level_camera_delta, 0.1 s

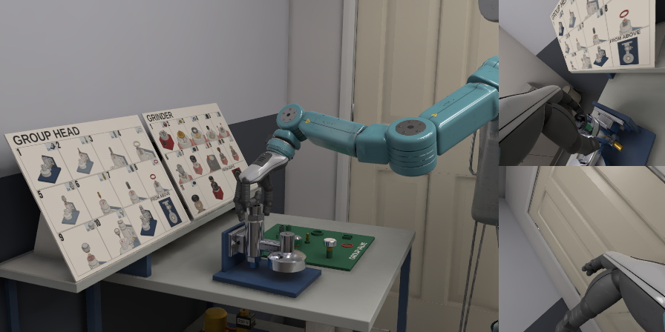R 793 122 1955, -94 2 34, 31 -32 89, 96, tips 15 -12 123, 21 106 124, 4 106 125. L 14 335 1219, -1 100 1, 77 0 63, 35, tips 15 -12 125, 15 -82 126, 6 -44 74. Base. Camera 485, 0 19 98, 100 -1 0

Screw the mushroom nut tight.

R500500500 L501501501499461499493t500495500i500504500m500500500 B500500500
